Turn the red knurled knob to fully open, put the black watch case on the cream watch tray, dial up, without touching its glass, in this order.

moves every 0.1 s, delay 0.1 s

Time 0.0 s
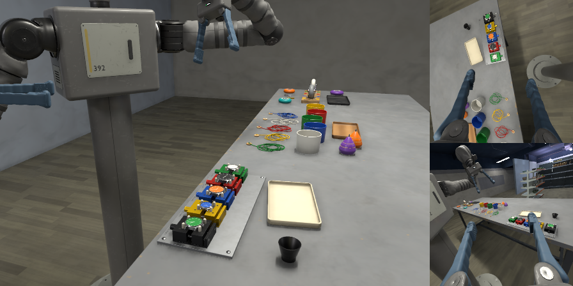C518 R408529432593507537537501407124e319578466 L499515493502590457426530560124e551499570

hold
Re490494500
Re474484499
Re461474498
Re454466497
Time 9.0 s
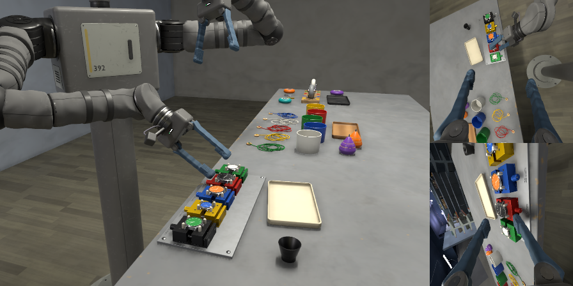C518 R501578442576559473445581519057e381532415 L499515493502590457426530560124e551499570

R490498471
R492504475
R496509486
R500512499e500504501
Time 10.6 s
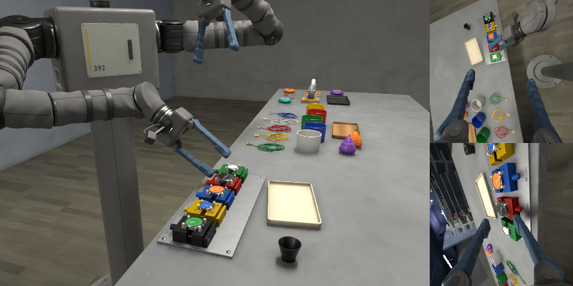C518 R501576443576559473445581519057e382532415 L499515493502590457426530560124e551499570

R496484491
R497491495
hold
hold
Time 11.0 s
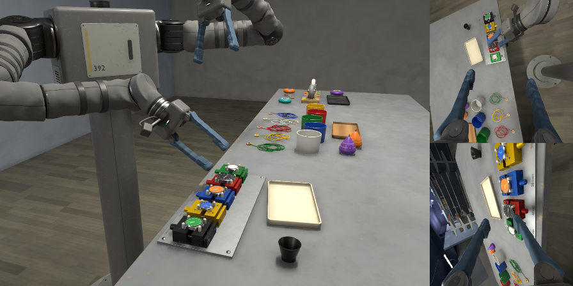C518 R499572441576559473445581519057e380529413 L499515493502590457426530560124e551499570

hold
R501500499497497501500
R502499499492494503500
R503498497485488505500
R505497497478483507500e509472495
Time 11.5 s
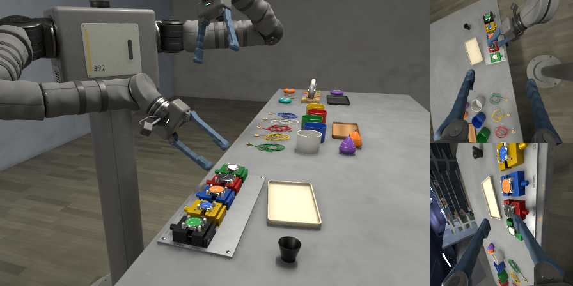C518 R500572441576559473443581513057e380527413 L499515493502590457426530560124e551499570

R507497495473479509500e512466495
R508498495469476511500
R508500494467475512500
R507502493465474512500
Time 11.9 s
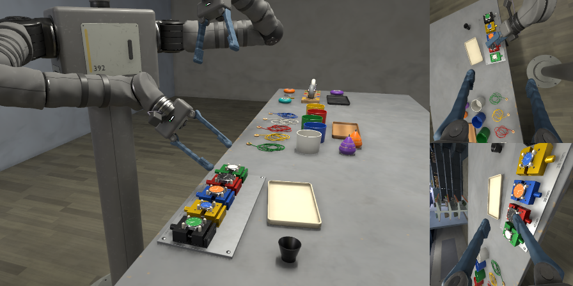C518 R502571440577559473436572475057e384516411 L499515493502590457426530560124e551499570

R507504494465474512500
R507506495465473512500
R506507495466474512500
R505508496467474512500
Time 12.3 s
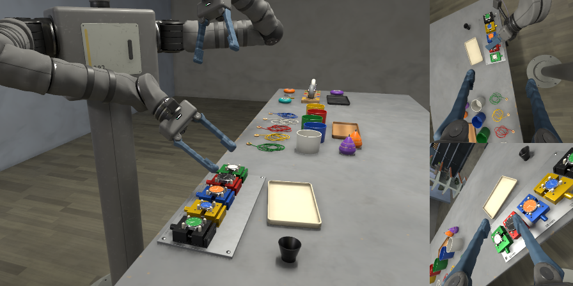C518 R504573437576559473441545432057e389506412 L499515493502590457426530560124e551499570

R504508496469476511500
R504507497472479509500
R503506497478483507500
R502504499485488505500
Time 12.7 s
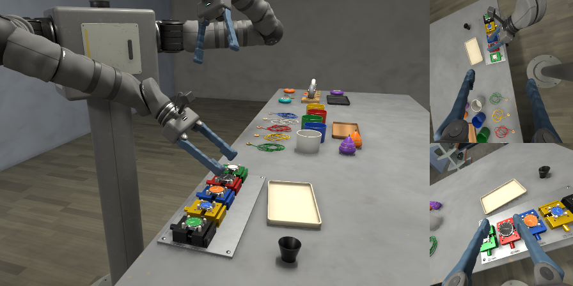C518 R506575436576559473459511409057e394498414 L499515493502590457426530560124e551499570

R501502499491493503500
R500501500496497502500
hold
hold
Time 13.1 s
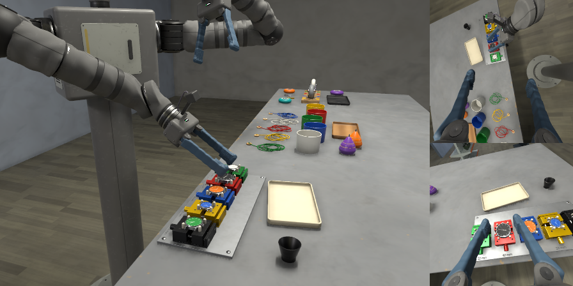C518 R506576436576559473467500406057e395496414 L499515493502590457426530560124e551499570

hold
R501505500
R501510500
R501514500
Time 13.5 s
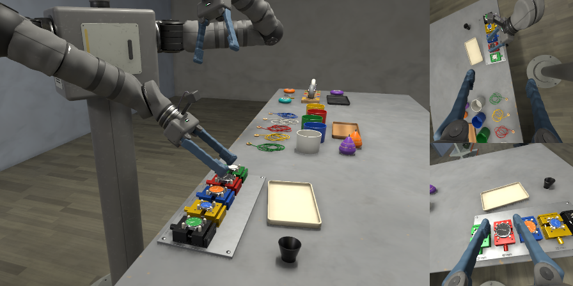C518 R506577436576559473467500406057e396497415 L499515493502590457426530560124e551499570

R500515500
R500513500
R500509500
R500505500
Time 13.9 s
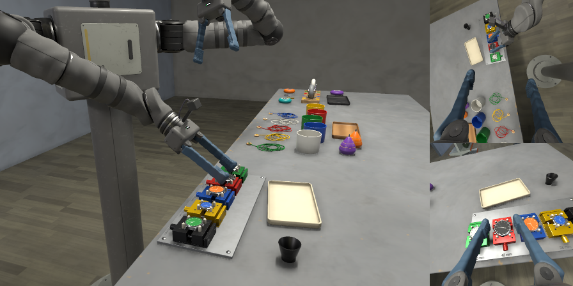C518 R506582436576559473467500406057e396501415 L499515493502590457426530560124e551499570

R500503500
hold
hold
hold
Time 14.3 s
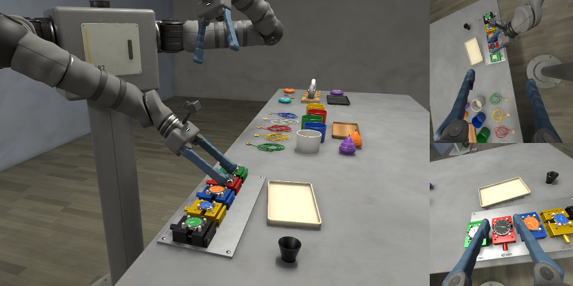C518 R506582436576559473467500406057e396501415 L499515493502590457426530560124e551499570

R500500500500500500477
hold
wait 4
R500498500
R500496500
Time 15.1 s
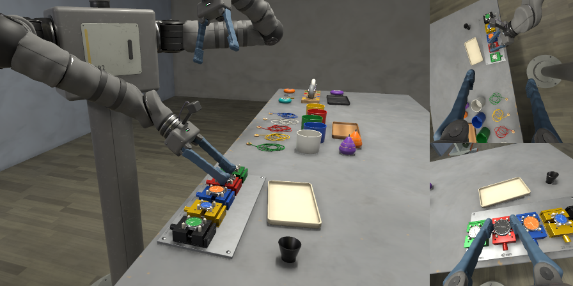C518 R506582436576559473467500406041e396501415 L499515493502590457426530560124e551499570

R500492500
R500488500
R500483500
R500480500
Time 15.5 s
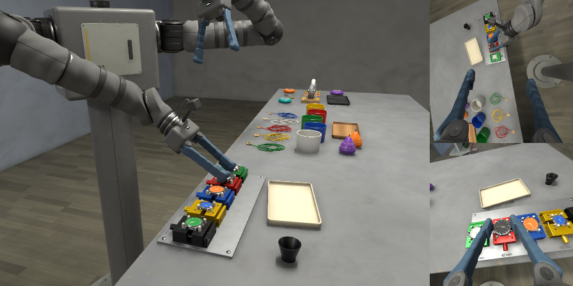C518 R506580436576559473467500406041e396499415 L499515493502590457426530560124e551499570

R500482500
R500488500
hold
R500498500
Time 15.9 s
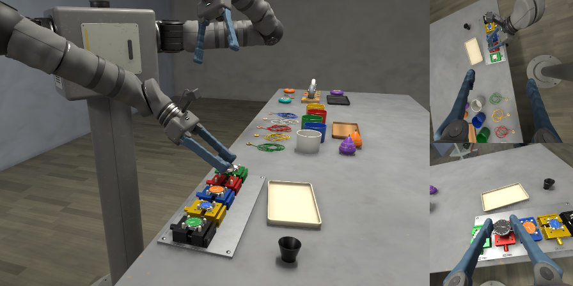C518 R506575436576559473467500406041e395495415 L499515493502590457426530560124e551499570

hold
hold
R509494496e506492504
R520488491500501500500e512486507
R538485483e523484513
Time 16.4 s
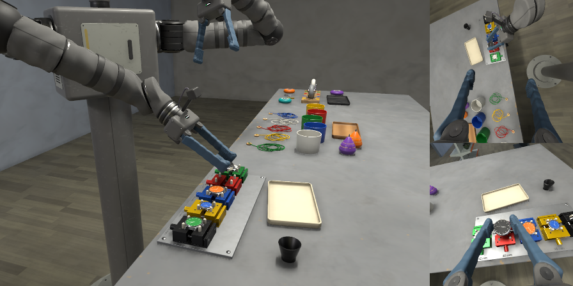C518 R508573435576559473467500406041e397493415 L499515493502590457426530560124e551499570

R552488477e532488518
R562495472500501500500
R566504471500502500500
R564515472
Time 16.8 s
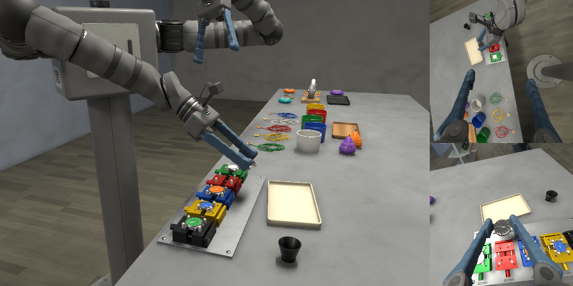C518 R524571428576559472466500406041e409491422 L499515493502590457426530560124e551499570

R558526475500502499500
R543531481
R527530488
R513522494
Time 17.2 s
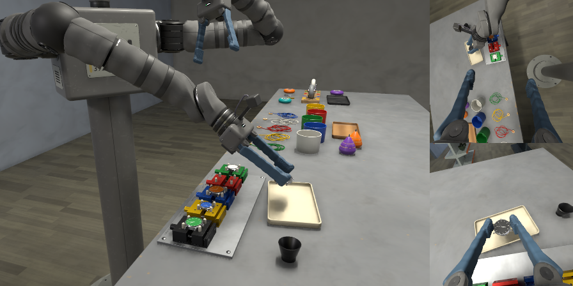C518 R542579419575559471464500407041e421500431 L499515493502590457426530560124e551499570

hold
hold
hold
hold
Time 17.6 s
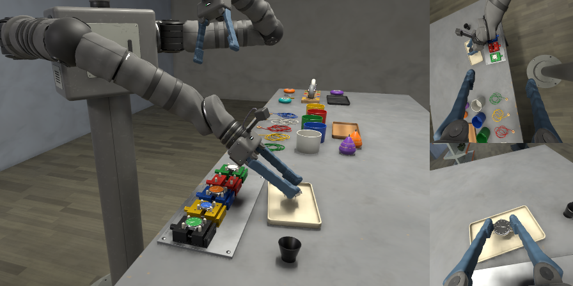C518 R544583419575559471464500407041e422503432 L499515493502590457426530560124e551499570

R500506500
R501512500
R501516500
R501515500
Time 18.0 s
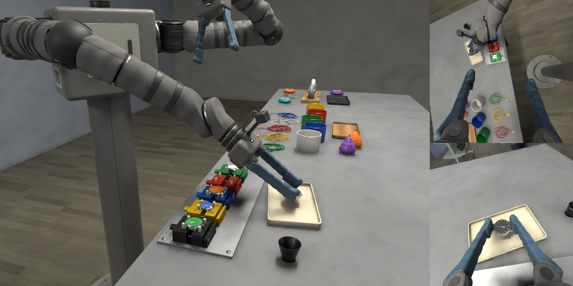C518 R544586419575559471464500407041e423505432 L499515493502590457426530560124e551499570

R500511500
R500508500
R500505500
hold
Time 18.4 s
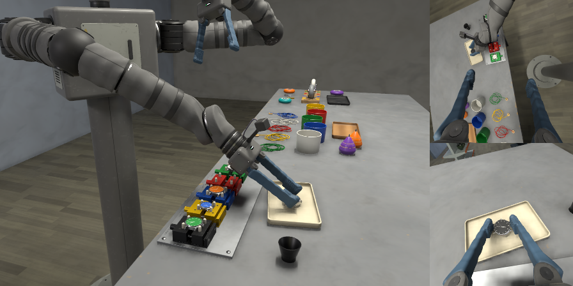C518 R544589419575559471464500407041e423508433 L499515493502590457426530560124e551499570

hold
hold
R500500500500500500517
hold
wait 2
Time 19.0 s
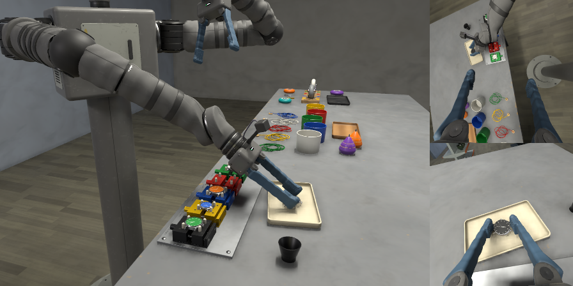C518 R544589418575559471464500407054e423508433 L499515493502590457426530560124e551499570

hold
hold
R500499500
R499492500
R496482501
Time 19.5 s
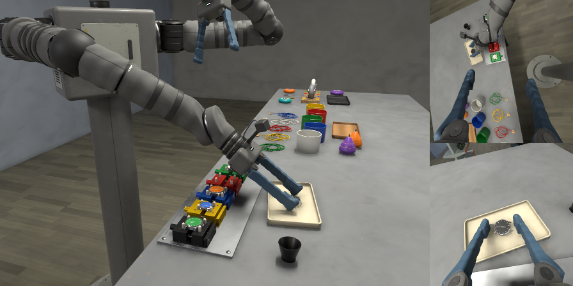C518 R544589419575559471464500407058e423508433 L499515493502590457426530560124e551499570

R490467503
R483456506
R476447509
R471446511
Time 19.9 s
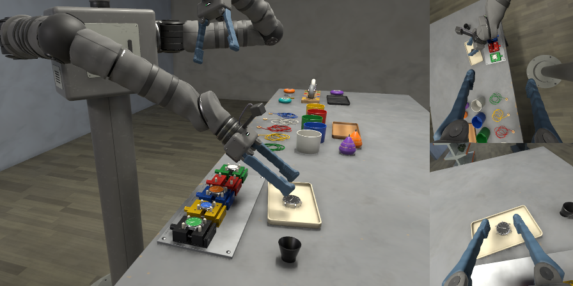C518 R540576420575559470463500407058e418497428 L499515493502590457426530560124e551499570

R472452511
R476462510
R485476507
R492488503
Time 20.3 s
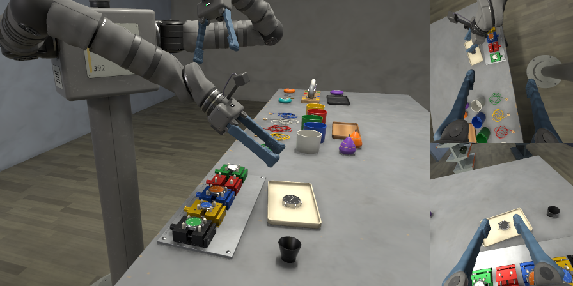C518 R532562423576558471464500407058e411485425 L499515493502590456426530560124e551499570

R497496501
hold
hold
hold
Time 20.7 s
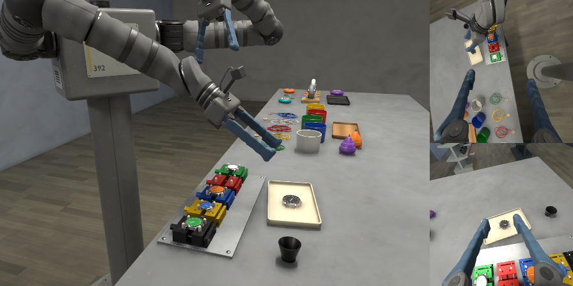C518 R531561424575559471464500407058e410484425 L499515493502590457426530560124e551499570

hold
hold
hold
hold
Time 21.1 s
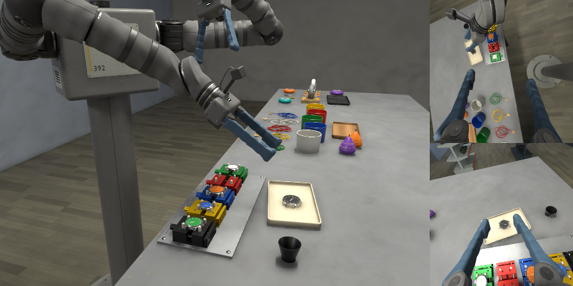C518 R531561424575559471464500407058e410483425 L499515493502590457426530560124e551499570

hold
hold
hold
hold
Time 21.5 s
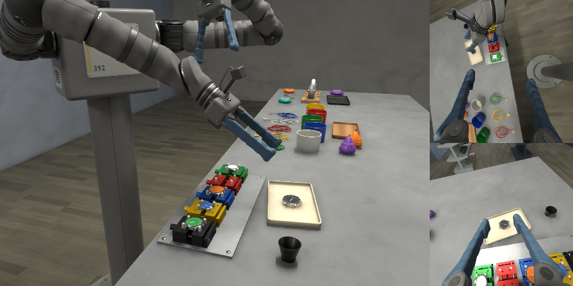C518 R531561424575559471464500407058e410483425 L499515493502590457426530560124e551499570

done
